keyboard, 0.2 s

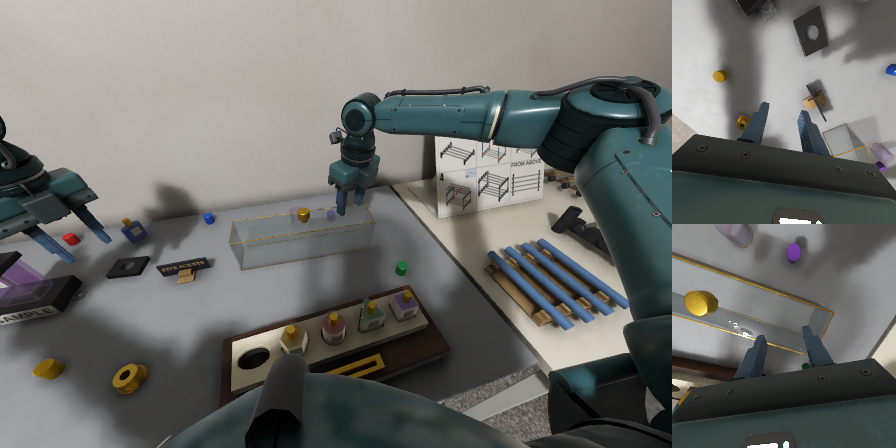R 33 323 441, -7 100 7, 72 0 69, 49. L -438 285 270, 1 100 0, 48 0 87, 41. Base. Camera 460, 0 66 75, 100 0 0

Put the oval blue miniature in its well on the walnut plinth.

R> a17 f2 w43 i1 e4 j1
